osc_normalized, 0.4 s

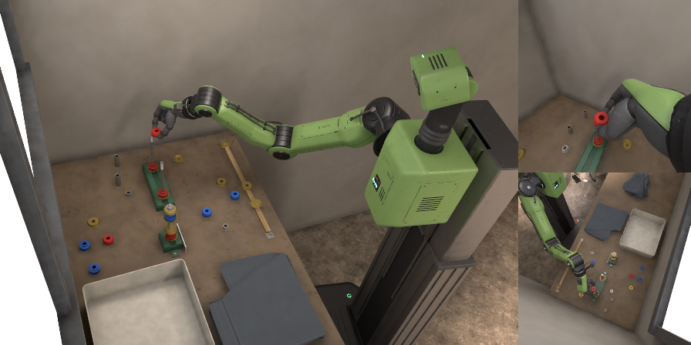R 658 -402 1012, 46 15 -88, 33 -94 2, 15, tips 15 26 124, 15 67 125, 6 45 62, -10 43 56. Base. Camera 694 774 2109, -21 -65 -73, -98 18 11

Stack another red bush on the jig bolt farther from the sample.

[0.081, -0.073, -0.031, 0.010, 0.027, -0.014, 1.00, 0.000, 0.000, 0.000, 0.000, 0.000, 0.000, 0.000, 0.000, 0.000, 0.000, 0.000, 0.000, 0.000, 0.000, 0.000]
